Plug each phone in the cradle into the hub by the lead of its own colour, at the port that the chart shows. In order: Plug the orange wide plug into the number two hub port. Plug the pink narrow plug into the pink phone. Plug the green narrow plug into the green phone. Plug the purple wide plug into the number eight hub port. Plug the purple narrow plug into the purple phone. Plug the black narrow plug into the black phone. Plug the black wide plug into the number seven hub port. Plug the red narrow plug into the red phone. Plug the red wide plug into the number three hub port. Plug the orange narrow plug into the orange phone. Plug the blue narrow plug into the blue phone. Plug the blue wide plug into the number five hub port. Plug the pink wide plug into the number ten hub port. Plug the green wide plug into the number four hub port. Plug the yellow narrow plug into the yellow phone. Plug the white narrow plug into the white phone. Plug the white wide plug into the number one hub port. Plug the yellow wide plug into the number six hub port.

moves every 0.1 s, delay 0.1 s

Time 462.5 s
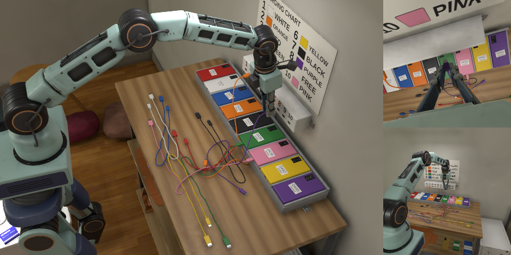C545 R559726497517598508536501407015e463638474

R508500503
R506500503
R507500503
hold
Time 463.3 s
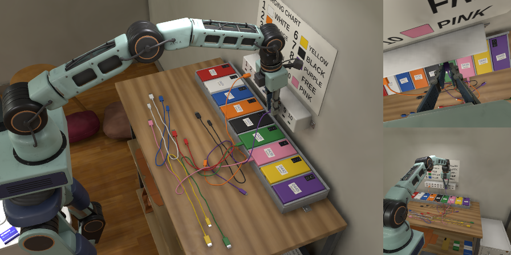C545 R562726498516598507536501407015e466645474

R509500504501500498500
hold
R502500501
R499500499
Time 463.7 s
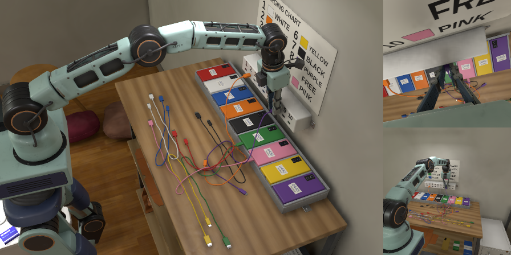C545 R564726499516598507536501407015e468648474

R498499499
hold
hold
R498499499500500500510
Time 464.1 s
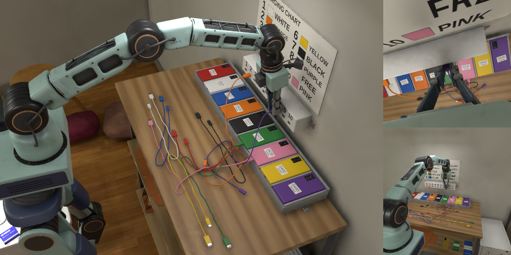C545 R563726499517598508536501407015e466644474

R498499499500500500507
hold
hold
R500499500
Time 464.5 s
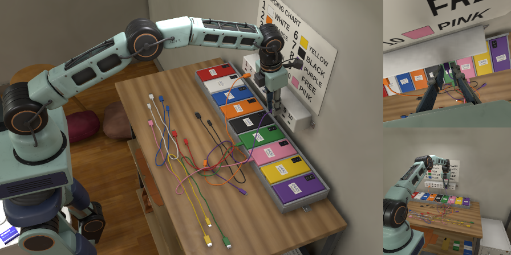C545 R563726498518598508536501407022e466644474

R499490499
R496481494500502500500
R492479481500506501500
R489482468499510502497
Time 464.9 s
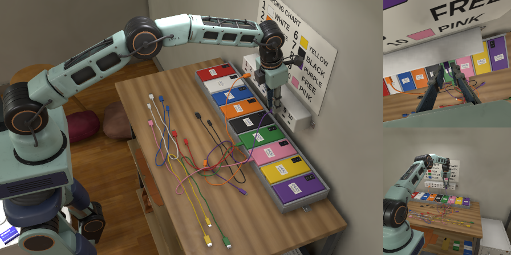C545 R563723498518598508536501407022e465641474

R487490455499516503500e489476493
R485499448500521503500e490479492
R484506445500525504500
R484511443500528505500
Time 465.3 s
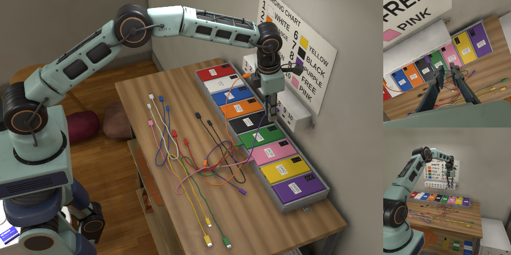C545 R557717479516599504513502401019e460630470

R484517444500529505500
R484522446500529504500
R485528450500529504500
R487533455501527504500
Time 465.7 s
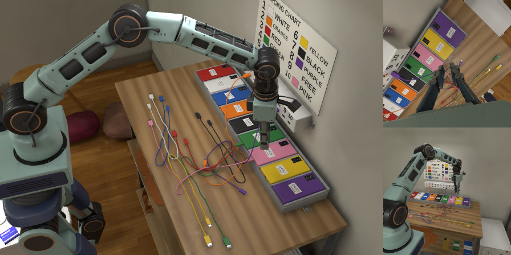C545 R550723458510599499476502403019e460628464

R490539466501523503500
R493540478501518502500
R496537489501513502500
R498532495501509501500
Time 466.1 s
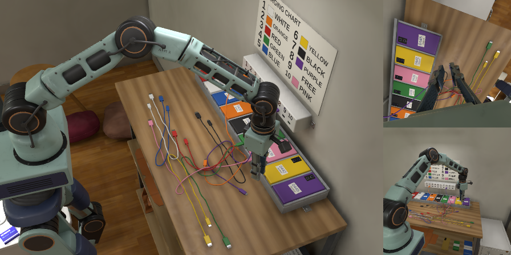C545 R545738441504600498441501419019e464634460

R500524499500505500500
R500517500
R501509501
hold
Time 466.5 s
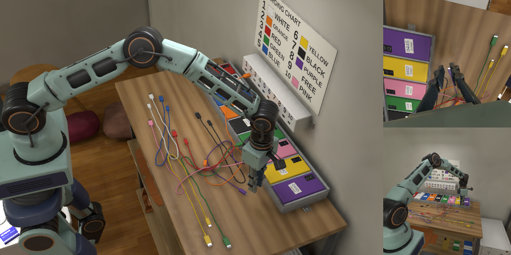C545 R545751439502600499432501427019e468640460

hold
hold
R491510508
R483521516
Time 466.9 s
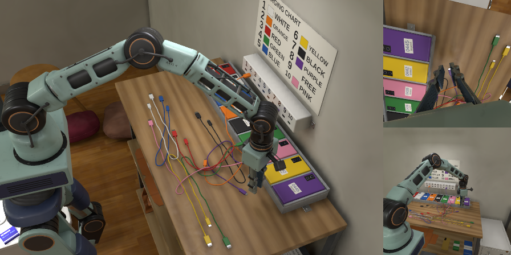C545 R544752439503600498432501427019e468640460

R480525520
R481523517
R488521510
R496517504
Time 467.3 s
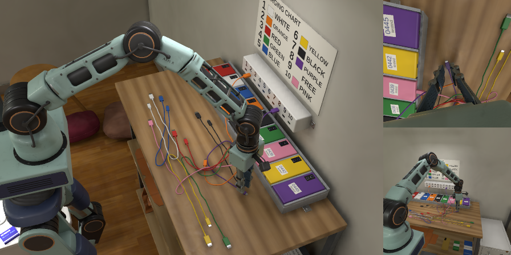C545 R537761446503600498432501427019e466639465

R500510501
hold
R500500500
R500500500500500501481
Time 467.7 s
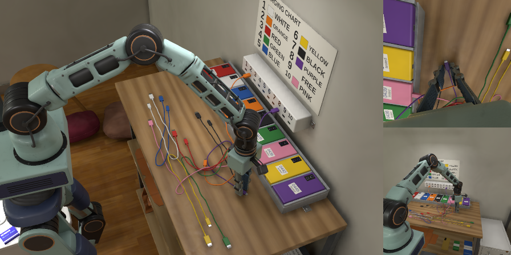C545 R536766447503600498432501427019e467641465

hold
R500500500500500500500
hold
R500500500
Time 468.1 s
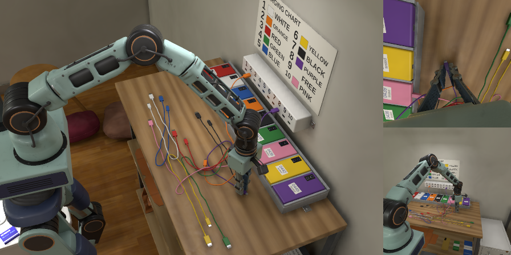C545 R536766447502600498432500427011e467642465

hold
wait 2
R500488500
R500475500500498500500
R500462500500489500500e488477501
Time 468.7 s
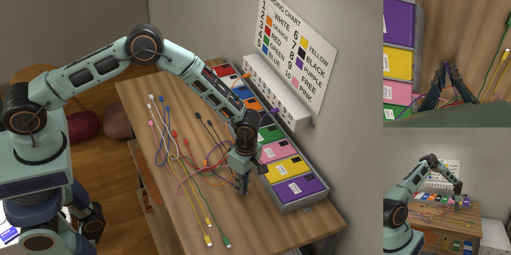C545 R536766447502600498432500427011e467640465

R500454498500480500500
R503449489499471500500
R507452478499464499500
R513472464500460499500
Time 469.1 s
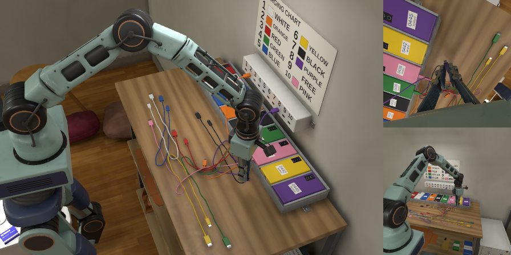C545 R536748446504600499449501414011e461629463

R518498456500460500500
R520526466500464500500
R519541484500469499500
R518541498500476498500
